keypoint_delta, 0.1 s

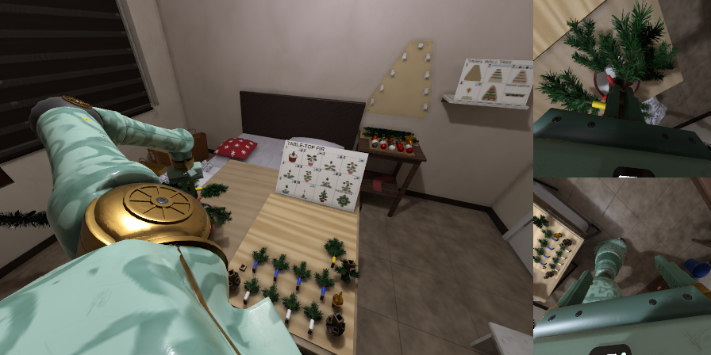R 384 187 -130, 0 100 0, 52 0 -85, 110. L -288 486 558, -3 100 -7, -92 -6 -39, 11. Base. Head 59 36. Camera 731, 0 59 81, 100 0 0

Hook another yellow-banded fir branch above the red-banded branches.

R500500500 L500508499509501504491500497
